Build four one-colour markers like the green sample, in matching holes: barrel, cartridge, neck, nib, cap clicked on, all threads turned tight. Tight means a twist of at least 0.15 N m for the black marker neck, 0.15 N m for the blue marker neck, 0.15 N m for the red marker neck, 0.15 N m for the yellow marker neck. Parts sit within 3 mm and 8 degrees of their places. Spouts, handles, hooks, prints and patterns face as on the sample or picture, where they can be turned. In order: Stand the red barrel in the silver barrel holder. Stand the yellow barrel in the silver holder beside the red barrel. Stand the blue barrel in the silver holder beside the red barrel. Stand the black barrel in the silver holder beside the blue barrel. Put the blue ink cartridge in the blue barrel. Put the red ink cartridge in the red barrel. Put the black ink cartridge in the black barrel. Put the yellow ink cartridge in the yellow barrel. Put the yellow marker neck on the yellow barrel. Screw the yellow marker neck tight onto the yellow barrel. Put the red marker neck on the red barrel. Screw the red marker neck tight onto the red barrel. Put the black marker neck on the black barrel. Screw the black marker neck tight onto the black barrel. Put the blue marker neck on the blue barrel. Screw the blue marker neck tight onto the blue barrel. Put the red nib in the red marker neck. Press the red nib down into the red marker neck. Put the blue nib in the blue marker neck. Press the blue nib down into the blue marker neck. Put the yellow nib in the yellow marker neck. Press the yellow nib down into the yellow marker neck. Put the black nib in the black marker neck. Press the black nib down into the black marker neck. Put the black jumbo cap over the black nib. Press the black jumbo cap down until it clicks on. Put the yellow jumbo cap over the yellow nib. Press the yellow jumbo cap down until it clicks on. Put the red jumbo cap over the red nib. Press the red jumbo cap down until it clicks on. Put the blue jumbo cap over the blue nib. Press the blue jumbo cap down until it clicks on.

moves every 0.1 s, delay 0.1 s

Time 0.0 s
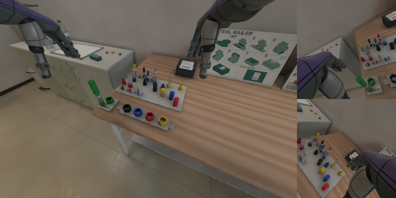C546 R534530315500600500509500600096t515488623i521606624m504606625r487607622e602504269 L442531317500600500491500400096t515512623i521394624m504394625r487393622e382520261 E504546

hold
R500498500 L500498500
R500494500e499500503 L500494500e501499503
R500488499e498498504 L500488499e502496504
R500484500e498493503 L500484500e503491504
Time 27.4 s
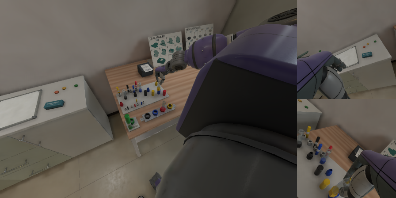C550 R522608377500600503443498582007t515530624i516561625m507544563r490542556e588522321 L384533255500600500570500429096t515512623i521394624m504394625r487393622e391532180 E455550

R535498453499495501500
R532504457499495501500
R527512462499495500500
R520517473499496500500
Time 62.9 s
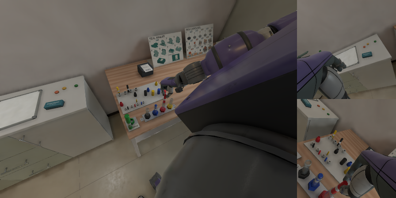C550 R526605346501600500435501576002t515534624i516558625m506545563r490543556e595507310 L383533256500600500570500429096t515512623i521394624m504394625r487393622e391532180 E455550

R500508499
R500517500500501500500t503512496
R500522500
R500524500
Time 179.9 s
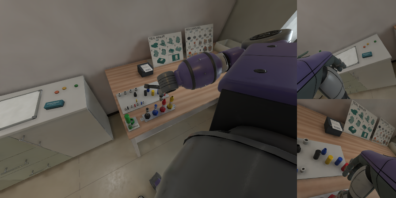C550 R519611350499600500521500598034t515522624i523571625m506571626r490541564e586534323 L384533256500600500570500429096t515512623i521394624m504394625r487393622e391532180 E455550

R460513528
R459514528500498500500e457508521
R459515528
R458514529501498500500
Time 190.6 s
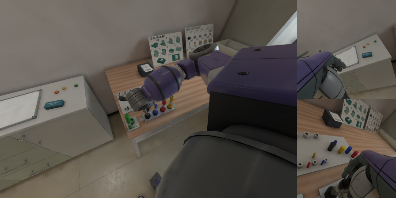C550 R500619333500600500535500594029t515524624i524567625m506568625r490543557e556547336 L384533255500600500570500429096t515512623i521394624m504394625r487393622e391532180 E455550

R500500500500447500500t500501500r500499505
R500500500499447501500r500498504
R501500500499449501500r500498503
R501500500500451501500r500499502
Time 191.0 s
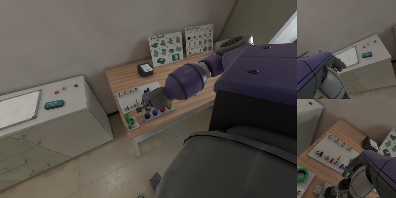C550 R500619333501600500458501591030t515524624i524569625m506569625r490541564e576539329 L384533256500600500570500429096t515512623i521394624m504394625r487393622e391532180 E455550

R501500500499456500500
R500500501499461500500
R499499502500470501500
R500499502500473501500
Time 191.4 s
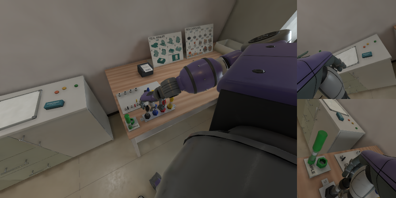C550 R500619332502600500410502544030t515524624i524569625m506570625r490540566e587534322 L384533256500600500570500429096t515512623i521394624m504394625r487393622e391532180 E455550

R501500501500474501500
R500500501500474500500
R499500501500473500500
R499500500500472500500
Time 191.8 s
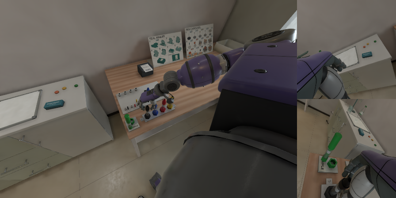C550 R500619333501600500400501506030t515524624i524569625m506570625r490540566e587534322 L384533256500600500570500429096t515512623i521394624m504394625r487393622e391532180 E455550

R500500500500472500500
R500500500499466500500
R500500499499457500500e475502517
R499499499500451500500
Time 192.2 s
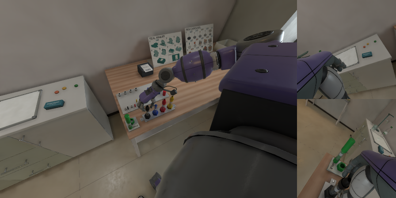C550 R500619333501600500408501461030t515524624i524569625m506570625r490540566e582535326 L384533256500600500570500429096t515512623i521394624m504394625r487393622e391532180 E455550

R499499500500449500500
R500501499500447500500
R500501500500448500500e458504516
R500501500500447499500
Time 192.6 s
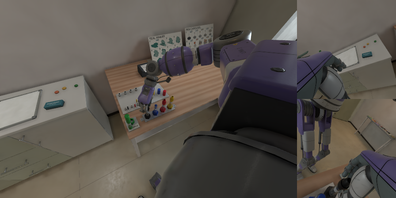C550 R500618333499600500460500408030t515524624i524569625m506570625r490540566e567537334 L384533256500600500570500429096t515512623i521394624m504394625r487393622e391532180 E455550

R500500500500448499500
R500501500501448499500e462500508
R500501500501447499500
R501500500501454499500
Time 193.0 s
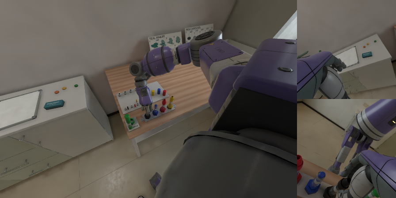C550 R500619333499600499538500407030t515524624i524569625m506570625r490540566e550538339 L384533256500600500570500429096t515512623i521394624m504394625r487393622e391532180 E455550

R501500500501467499500
R500500501501481500500e489497501
R500500500500492500500
hold
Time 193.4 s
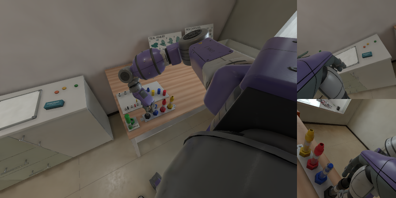C550 R500618333500600500579500438030t515524624i524569625m506570625r490540566e541538340 L384533255500600500570500429096t515512623i521394624m504394625r487393622e391532180 E455550

hold
R500501500i500501500
R500501500501501500500t500504500i500497500m500496500
R500500500501502500500
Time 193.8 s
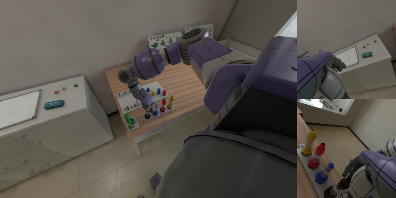C550 R500619333500600500579500439030t515524624i524569625m506569625r490540566e541537340 L384533255500600500570500429096t515512623i521394624m504394625r487393622e391532180 E455550

R500500500500505500500t500504500m500496500
R500500500500511500500t500504500i500496500m500495500
R500500500500528500500
R500500500500544500500t500504500i500496500m500495500e524501497
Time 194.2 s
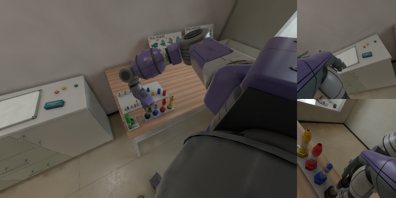C550 R500619333500600500574500433022t515529624i524565625m506565625r490540566e542538340 L384533255500600500570500429096t515512623i521394624m504394625r487393622e391532180 E455550

R501500501500551501500t501504499i499499500m500498499
R501500501500552501500t502517495i499494498m500493497r500500498
R501501500500552500500t504528489i498488496m499488494r500500497e539497491
R500500500500553500500t504531487i498486495m499486493
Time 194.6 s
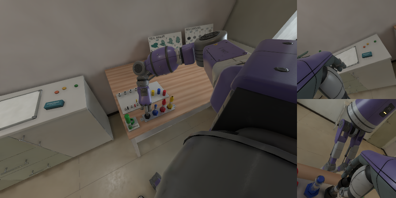C550 R500619333500600501501501400017t514531624i524564625m506562625r490540565e555539338 L383533256500600500570500429096t515512623i521394624m504394625r487393622e391532180 E455550

R500500500500553501500i498484494m499485493r500500497
R500500500500553501500r500500497
R501500500500552501500
R500500500501550501500r500500497
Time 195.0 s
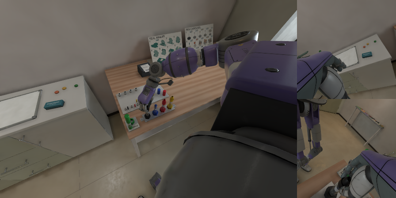C550 R500619333501600500429501430015t514532624i525563625m506562625r490540561e573537332 L383533256500600500570500429096t515512623i521394624m504394625r487393622e391532180 E455550

R500500499500543501500
R500500499500534501500
R500500499500529500500t506529488r500501498
R500500499500528500500
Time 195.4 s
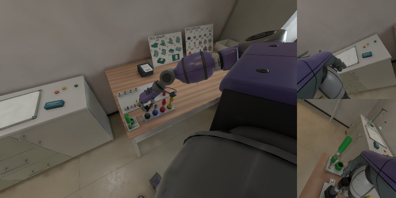C550 R500619333501600500401501483015t514532624i525562625m506562625r490540559e584534324 L383533256500600500570500429096t515512623i521394624m504394625r487393622e391532180 E455550

R500500499500527500500
R500500499500526500500i496485495r500501499
R500500500500527500500
R500500501500529500500
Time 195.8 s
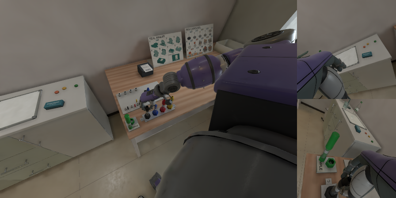C550 R500619332501600500403501523015t514532624i524563625m506562625r490542557e588534322 L383533256500600500570500429096t515512623i521394624m504394625r487393622e391532180 E455550

R499500501501533500500r500501499
R499500500501536501500
R499500501500541501500e480508514
R499500501500548500500
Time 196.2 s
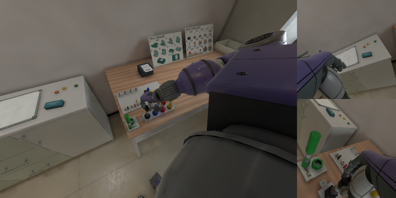C550 R500619333500600500427500568015t514532624i524563625m506562625r490543556e586535323 L384533256500600500570500429096t515512623i521394624m504394625r487393622e391532180 E455550

R499500501500551500500
R500500500500552500500e450517523
R500500500500554499500
R500500500500553498500
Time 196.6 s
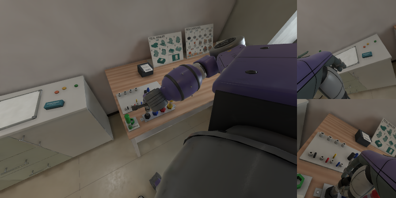C550 R500619333499600500496500600015t514532624i524563625m506562625r490543556e570541332 L384533256500600500570500429096t515512623i521394624m504394625r487393622e391532180 E455550

R500500500500552499500e455516509
R500501500500552499500
R499500500500546499500
R500500499499533499500
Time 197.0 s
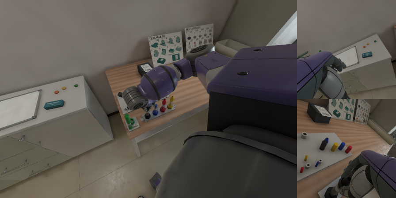C550 R500619333499600501568500574015t514532624i524563625m506562625r490543556e551549337 L384533255500600500570500429096t515512623i521394624m504394625r487393622e391532180 E455550

R500500499499520499500
R500500500500509499500
R500500500500502500500t505522492i498488496m500489496
Rt505520493m500490496
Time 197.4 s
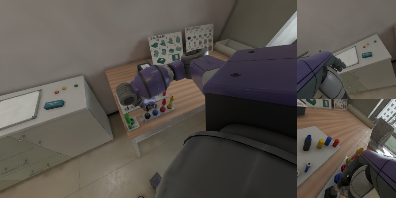C550 R500619333500600500584500554015t514532624i524563625m506562625r490543556e546552337 L384533255500600500570500429096t515512623i521394624m504394625r487393622e391532180 E455550

hold
R500500500500499500500t501511497i499494498m500495498
R500500500500498500500t499500500i500499500m499500500
R500500500500496500500t499500500i500501500m500501500
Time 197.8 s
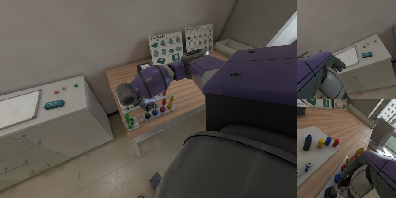C550 R500619333500600500584500554016t516531624i524563625m506562625r490543556e547552337 L384533255500600500570500429096t515512623i521394624m504394625r487393622e391532180 E455550

R500500500500494500500t500499500i500502500m500502500
R500500500500482500500t500499500i500502500m500502500e506492501
R500500501500464500500t500498500i500503500m500503500
R500500500500451500500t500495500i500505500m500506500r500499504
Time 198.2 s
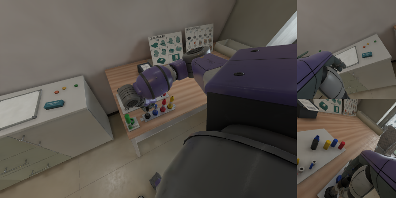C550 R500619333500600500570500571022t515529624i524566625m506564625r490543556e548550337 L384533256500600500570500429096t515512623i521394624m504394625r487393622e391532180 E455550

R500500499500447500500i500503500m500504500r500499505
R500500500500447500500r500499505e542481492
R501500500500448500500m500501500r500499505
R500500500499448500500r500499505
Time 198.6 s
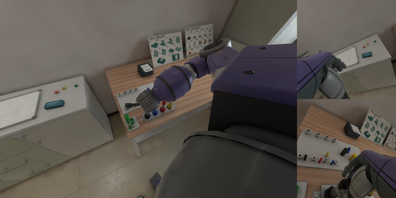C550 R499619333500600500498500600030t515524624i524569625m506569625r490542561e562544335 L383533256500600500570500429096t515512623i521394624m504394625r487393622e391532180 E455550

R500500500499447500500r500499504
R501499500500450501500
R501500500500454501500
R501500500499459501500
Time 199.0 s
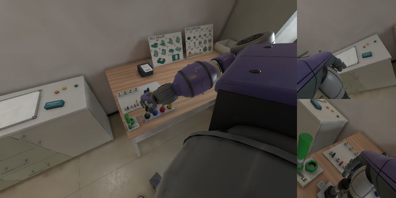C550 R500619333501600500429501570030t515524624i524569625m506569625r490541566e582537326 L383533256500600500570500429096t515512623i521394624m504394625r487393622e391532180 E455550

R500500501499465501500
R500499502499470501500
R500499501500473501500
R500500501500474501500
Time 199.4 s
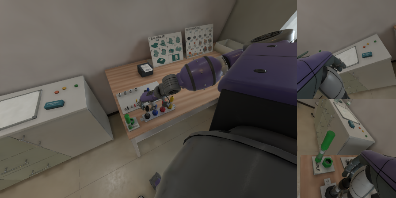C550 R500619333501600500403501526030t515524624i524569625m506569625r490541566e588534322 L383533256500600500570500429096t515512623i521394624m504394625r487393622e391532180 E455550

R500500501500474500500
R499500501500474500500
R499500500500473500500
R500500499500472500500
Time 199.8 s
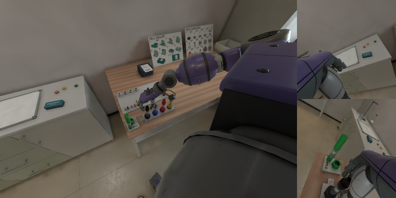C550 R500619333500600500400500492030t515524624i524569625m506569625r490541566e586534323 L383533256500600500570500429096t515512623i521394624m504394625r487393622e391532180 E455550

R500500499500464500500
R500500500500456500500e472504518
R499500500500451500500
R499499500500449500500
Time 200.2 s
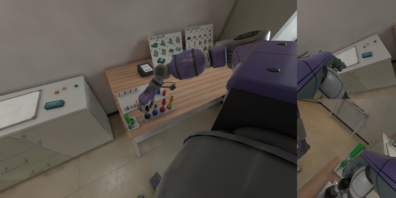C550 R500619333500600500424500435030t515524624i524569625m506569625r490541566e578535329 L383533256500600500570500429096t515512623i521394624m504394625r487393622e391532180 E455550

R500500499499447500500e457504519
R500500499500447499500
R500500500501447499500
R500500501501447499500e459501510
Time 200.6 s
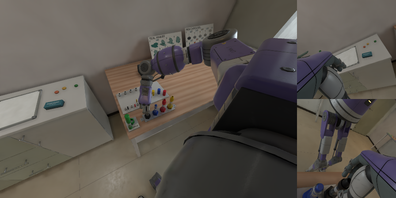C550 R500619332499600500483500401030t515524624i524569625m506569625r490541566e561537336 L384533255500600500570500429096t515512623i521394624m504394625r487393622e391532180 E455550

R500501501501448499500
R500500500501447499500
R501501500500458499500e475498502
R500501500500471500500
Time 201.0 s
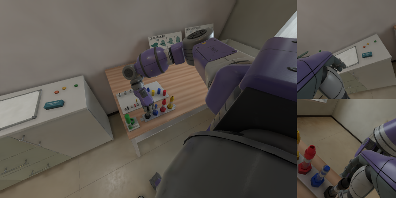C550 R500619332500600500565500424030t515524624i524569625m506569625r490541566e545538340 L384533255500600500570500429096t515512623i521394624m504394625r487393622e391532180 E455550

R500500500501483500500
hold
hold
hold
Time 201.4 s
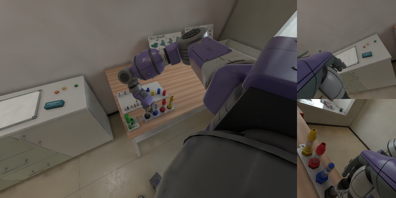C550 R500619333500600500580500440030t515524624i524569625m506569625r490541566e541537340 L383533256500600500570500429096t515512623i521394624m504394625r487393622e391532180 E455550

R500500500500501500500t500505500i500496500m500496500
R500500500500502500500i500495500m500495500
R500500500500505500500t500505500i500495500
R500500500500511500500t500504500i500495500m500495500
R500501500500528500500t500504500i500495500m500495500
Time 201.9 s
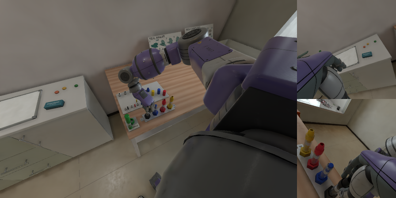C550 R500619333500600500576500435021t515529624i524565625m506565625r490541566e541538340 L383533256500600500570500429096t515512623i521394624m504394625r487393622e391532180 E455550

R500501500500544500500t500499500i500499500m500495500e523500498
R500500501500550500500t501507498i499497499m500498499
R500500501500552500500t502520493i498492497m500493496r500500498
R501501500500552501500t504531488i497486495m500488494r500500497
